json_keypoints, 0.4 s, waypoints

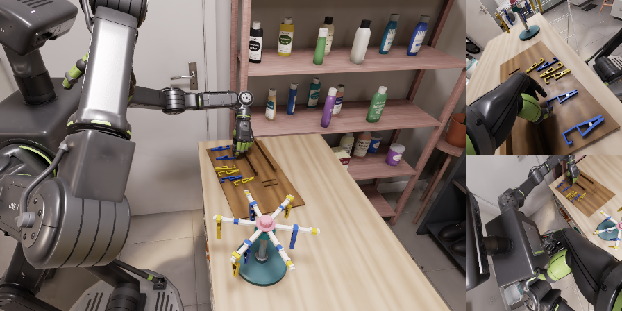R 173 -91 526, -82 1 -57, 42 68 -60, 49, tips 15 15 124, 21 79 125, 4 79 125, -12 80 122, -27 82 110. L 481 392 38, -23 -5 -97, -20 98 0, 14, tips 15 -27 125, 15 -67 126, 6 -43 74, -10 -40 66, -22 -39 59. Base. Camera 437 -623 759, 3 81 -59, 100 -2 2
{"right": {"points": [272.1, -92.1, 594.4, 158.5, -114.5, 547.3, 187.7, -67.6, 505.6], "thumb": [14.6, 15.0, 124.1], "index": [21.0, 79.4, 125.2], "middle": [4.1, 79.1, 124.7], "ring": [-12.4, 79.6, 121.7], "little": [-27.5, 81.9, 109.5]}, "left": {"points": [508.6, 397.7, 154.7, 477.2, 408.5, 38.1, 484.0, 375.6, 38.1], "thumb": [14.9, -26.6, 124.6], "index": [15.1, -67.0, 125.6], "middle": [6.5, -43.5, 73.9], "ring": [-9.8, -40.5, 65.9], "little": [-21.5, -39.4, 59.3]}, "base": [0.0, 0.0, 0.000]}

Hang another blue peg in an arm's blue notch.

{"right": {"points": [272.3, -92.2, 594.3, 158.7, -114.6, 547.3, 188.1, -67.4, 505.5], "thumb": [14.6, 14.7, 124.1], "index": [21.0, 79.6, 125.0], "middle": [4.0, 79.2, 124.8], "ring": [-12.5, 79.4, 121.7], "little": [-27.3, 81.8, 109.7]}, "left": {"points": [509.5, 397.0, 137.8, 477.1, 408.8, 21.7, 483.9, 375.9, 21.3], "thumb": [15.0, -26.4, 124.6], "index": [14.8, -66.8, 125.6], "middle": [6.4, -43.8, 73.3], "ring": [-9.8, -40.5, 65.7], "little": [-21.3, -39.4, 58.9]}}
